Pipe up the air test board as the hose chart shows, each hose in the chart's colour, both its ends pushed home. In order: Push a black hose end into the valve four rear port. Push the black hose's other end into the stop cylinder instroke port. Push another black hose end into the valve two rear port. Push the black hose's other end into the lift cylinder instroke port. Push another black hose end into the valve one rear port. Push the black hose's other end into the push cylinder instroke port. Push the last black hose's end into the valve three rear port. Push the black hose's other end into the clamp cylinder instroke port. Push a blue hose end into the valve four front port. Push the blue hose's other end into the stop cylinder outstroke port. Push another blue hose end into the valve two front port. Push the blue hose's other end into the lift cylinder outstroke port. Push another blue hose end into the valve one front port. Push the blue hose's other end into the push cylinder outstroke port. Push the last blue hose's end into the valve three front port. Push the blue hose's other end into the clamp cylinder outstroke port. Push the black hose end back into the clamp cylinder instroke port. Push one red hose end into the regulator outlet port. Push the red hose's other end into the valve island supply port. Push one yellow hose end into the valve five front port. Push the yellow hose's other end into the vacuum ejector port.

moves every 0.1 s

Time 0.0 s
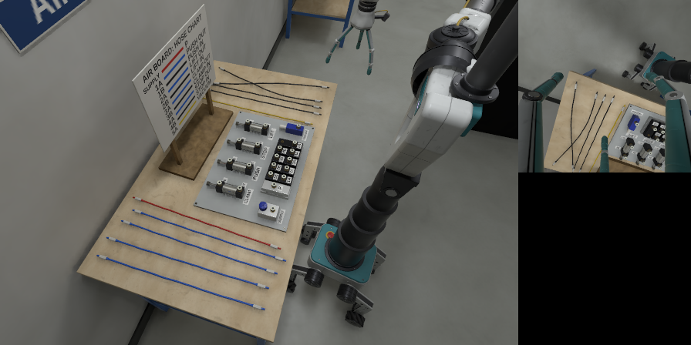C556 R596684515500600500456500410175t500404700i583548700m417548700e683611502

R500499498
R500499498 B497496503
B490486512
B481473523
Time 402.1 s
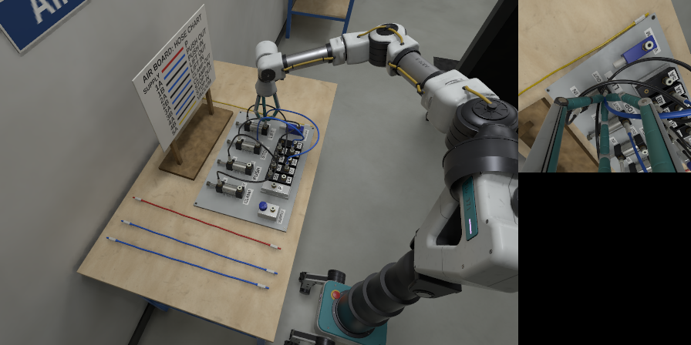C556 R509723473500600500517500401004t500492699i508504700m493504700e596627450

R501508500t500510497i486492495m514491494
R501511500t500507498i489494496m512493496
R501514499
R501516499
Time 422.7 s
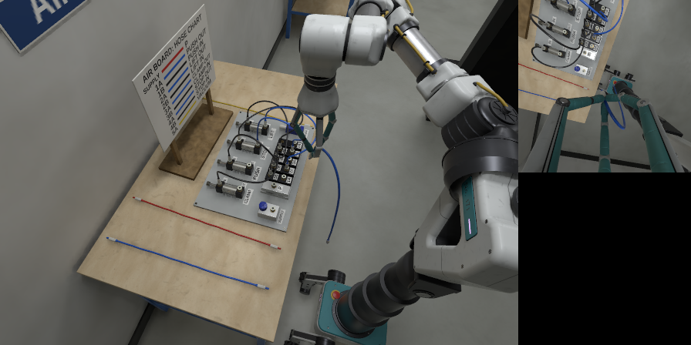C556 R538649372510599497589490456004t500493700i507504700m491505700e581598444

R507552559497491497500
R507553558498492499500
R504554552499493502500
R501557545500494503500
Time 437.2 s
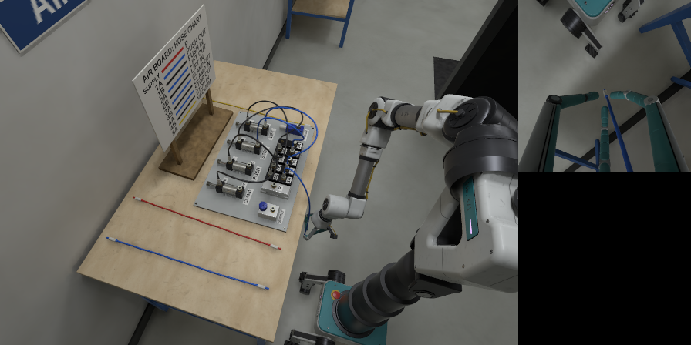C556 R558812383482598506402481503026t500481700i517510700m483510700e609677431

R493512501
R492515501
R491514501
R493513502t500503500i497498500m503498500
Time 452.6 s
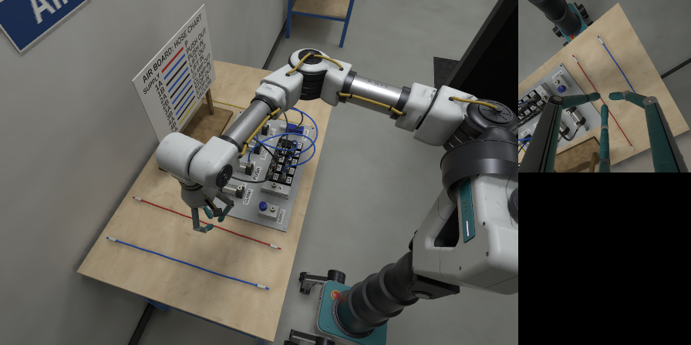C556 R472689338509600499401509489019t500484700i514508699m486508700e533617400

R493561467499524487500e483531456
R493560469500523487500e485532452
R495554472500520488500
R496545477500517491500
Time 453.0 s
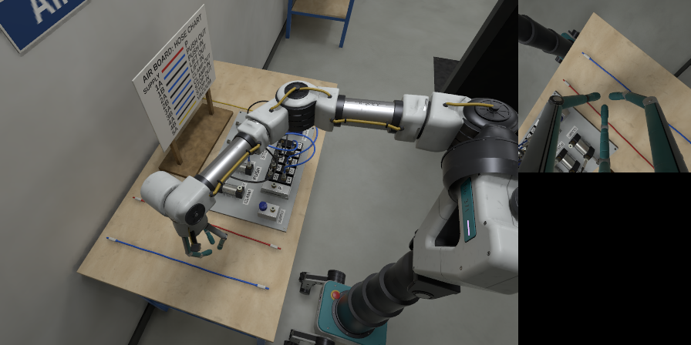C556 R470709327525597494405525517019t500484700i514508699m486508700e527628384

R498531484500511494500
R499518490500507497500
R500508495
hold
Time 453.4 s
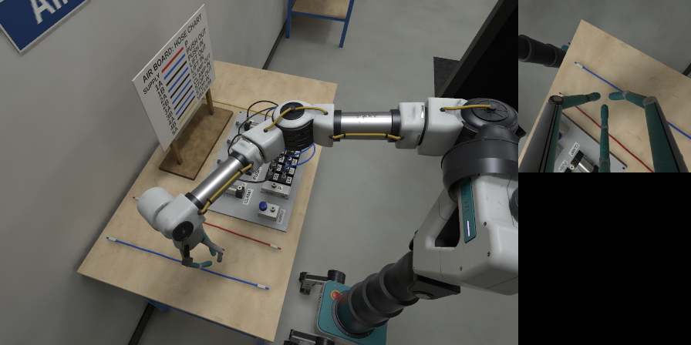C556 R470718322530595491409531527019t500484700i514508699m486508700e526633377

hold
hold
hold
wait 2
R502510497
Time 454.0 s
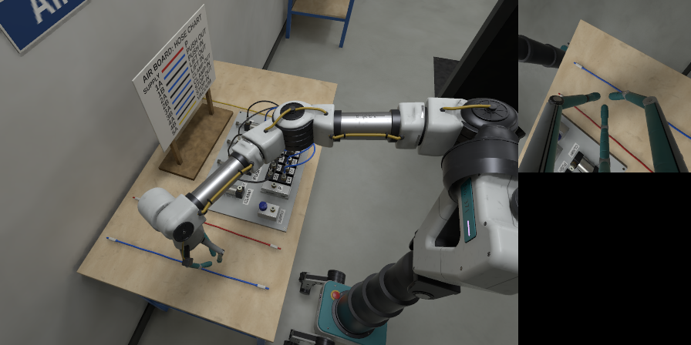C556 R469718322529595491409531527019t500484700i514508699m486508700e526634377

R502522495500499500500
R502539492
R502548491500498500500
R502551491
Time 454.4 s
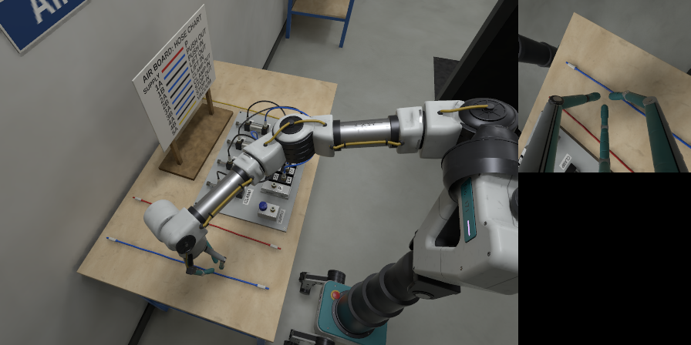C556 R470729321530595491409531526019t500484700i514508699m486508700e526640372

R502547492500498501500e503521475
R502537494500499502500e503516482
R502526496
R501515498500500502500
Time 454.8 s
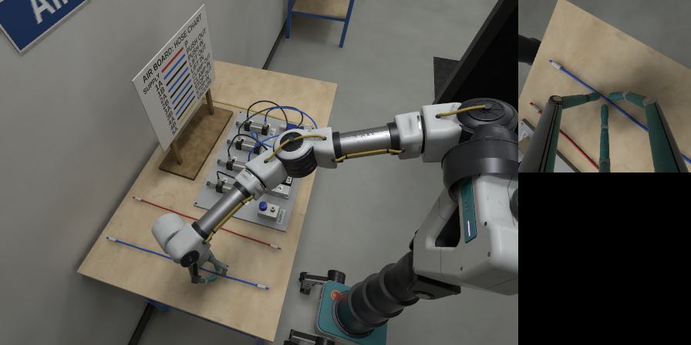C556 R470744319529595492408530524019t500484700i514508699m486508700e528646365

R501508499t500503500i498499500m503498500
Rt500505500i496497500m505497500
Rt500505500m505498500
Rt500505500i496498500m505498500
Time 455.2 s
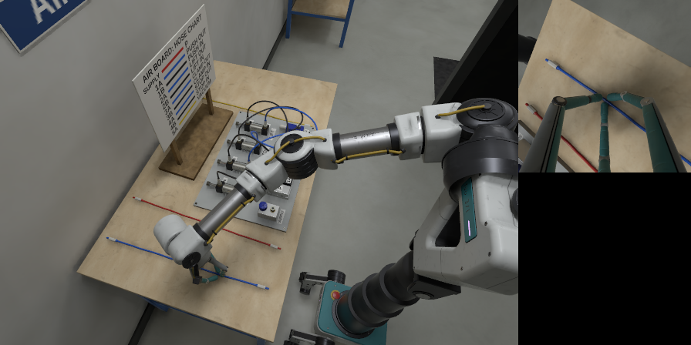C556 R470745319528596492408530524009t500489700i510506699m491505700e528647365

Rt500505500i496498500m505498500
Rt500505500i496498500m505498500
Rt500506500i496498501m505497500
Rt500507499i496497500m506497499
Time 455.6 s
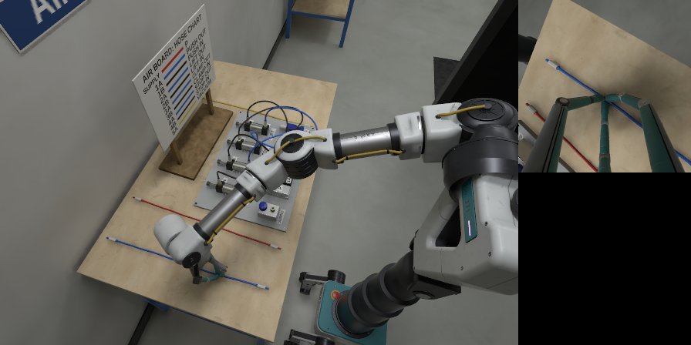C556 R470745319528596492408530524004t500491701i507505700m493504701e528647365

Rt500503499i495496500m507496499
Ri494495499m504498499
Ri493495498m503498498
Rt500506498i493496497m508496497
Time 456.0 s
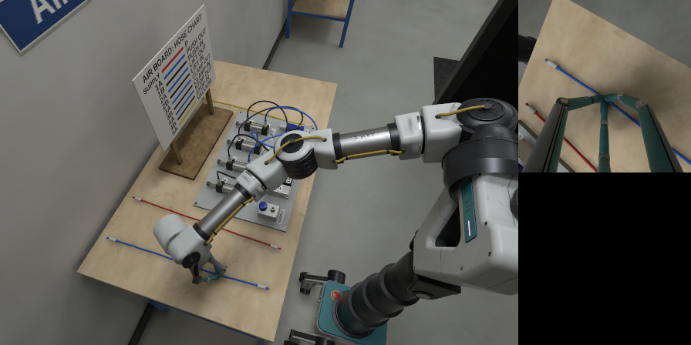C556 R470745319528596492408529524002t500493700i506503701m493503701e528647365

Rt500510496i488494494m513494494
hold
R504500499m513493495
R513500496
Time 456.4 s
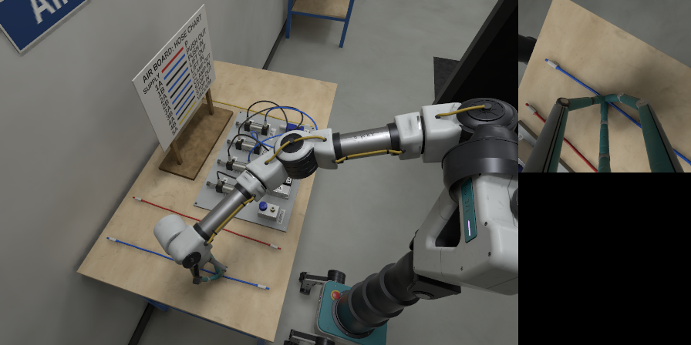C556 R470745319528596492408529524000t500495699i506503700m494503701e528647365

R526500492
R543500488
R557500484e510505543
R567500482500500499500e511505541
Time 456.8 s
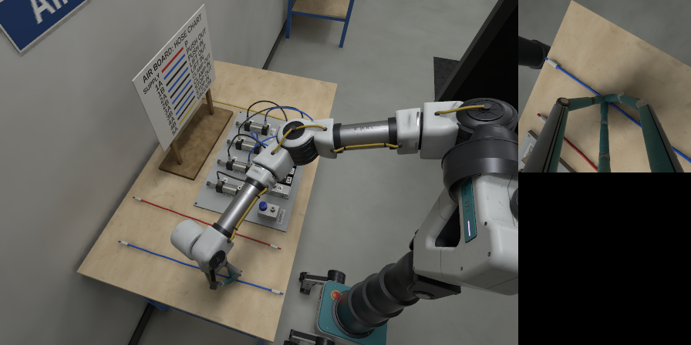C556 R481745316528596492407529524000t500495699i506503700m494503701e530648377

R573500480
R574500479
R573500479500500498500
R566500481e510508517
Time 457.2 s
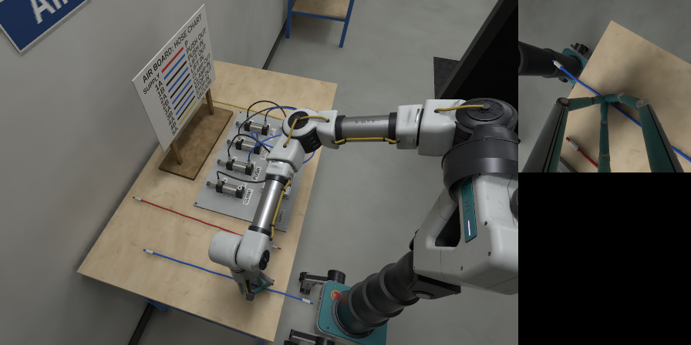C556 R508745308528596492408530524000t500495699i506503700m494503701e534651388

R557500484e508507512
R540500489e505505508
R526500492m513494495e503504504
Rt500504499i492496497m509496496
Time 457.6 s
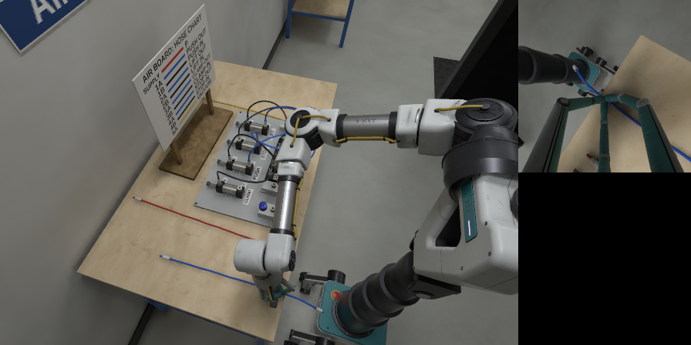C556 R521745305529595492408530524000t500495699i506503700m494503701e536652391

Rt500497500i499500498m501500498
Rt500493500i504503499m496503498
Rt500492500i505503499m496504499
R501500499i505503500m496504500
